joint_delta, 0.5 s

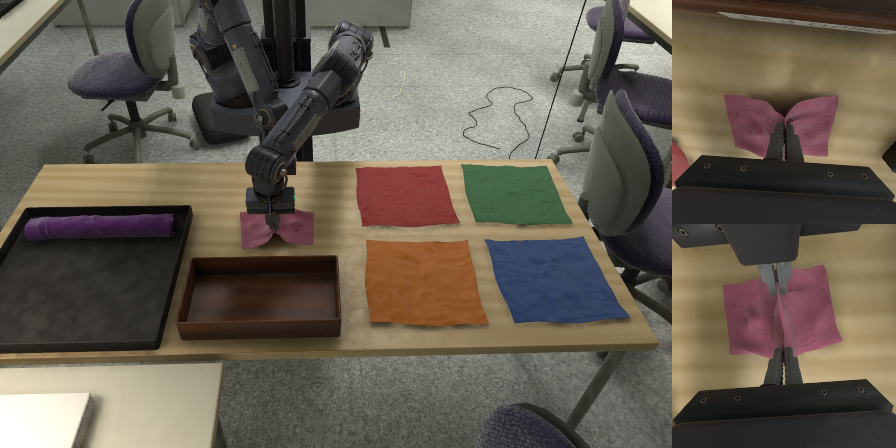R joints -34 54 -13 101 -39 24 60, 494 -17 51, 28 0 -96, 0 -100 0, 4. L joints -14 83 20 34 -33 87 -149, 593 -17 51, -24 0 -97, -1 -100 0, 3. Torso joints 472. Base. Camera 1567 88 927, -74 4 -67, 4 100 1

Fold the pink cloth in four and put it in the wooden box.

R526394571487525626430502 L477445508470518584508499 T499 B500500500
